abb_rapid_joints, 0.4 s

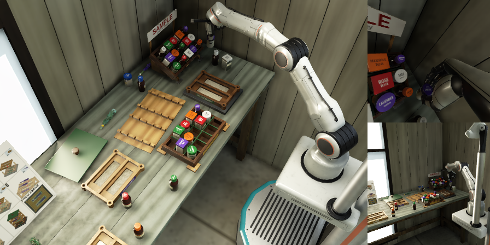R joints 21 48 55 -50 55 42, 814 -373 120, 5 -8 -100, 51 -86 9, 32, tips 21 40 176, 34 93 178, 9 93 178, -14 61 79, -31 60 72. Torso joints 447. Base. Camera 104 950 1288, 35 -52 -78, -84 -55 -1
MoveAbsJ [20.8,48.3,54.8,-49.5,54.8,41.5], vmax, fine, tool0;
g_MoveTo 32.0;
Set_thumb [21.1,39.9,176.3];
Set_index [34.0,93.1,177.9];
Set_middle [9.1,93.3,177.7];
Set_ring [-14.2,61.0,79.3];
Set_little [-31.2,59.5,71.9];
Set_torso [447.4];
Set_base [0.0,0.0,0.0];

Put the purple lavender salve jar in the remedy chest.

MoveAbsJ [16.7,37.8,66.4,-54.7,58.8,49.1], vmax, fine, tool0;
g_MoveTo 17.1;
Set_thumb [22.3,56.7,171.7];
Set_index [32.8,85.5,176.1];
Set_middle [8.8,85.5,175.0];
Set_ring [-14.4,61.6,78.8];
Set_little [-30.5,59.5,71.9];
Set_base [0.0,0.1,0.0];
